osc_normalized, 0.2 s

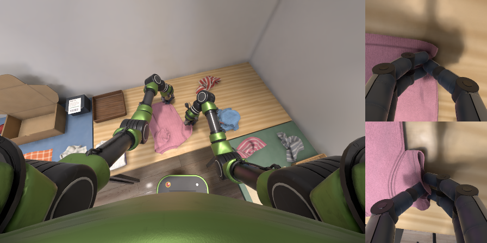R 491 -51 48, -1 4 -100, 51 -86 -4, 0, tips 0 -6 145, 12 5 147, -12 4 148. L 682 104 24, 0 0 -100, 34 -94 0, 0, tips 0 4 146, 12 -5 146, -12 -5 146. Base. Head 0 63. Camera 98 0 852, 45 0 -89, 0 -100 0

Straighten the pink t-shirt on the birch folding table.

[-0.023, 0.060, 0.083, 0.042, 0.020, -0.047, 1.00, 0.000, 0.000, 0.000, 0.000, 0.000, 0.000, 0.000, 0.000, 0.000, -0.006, 0.019, 0.027, 0.000, 0.000, 0.000, 1.00, 0.000, 0.000, 0.000, 0.000, 0.000, 0.000, 0.000, 0.000, 0.000, 0.000, 0.000, 0.000, 0.000, 0.000]
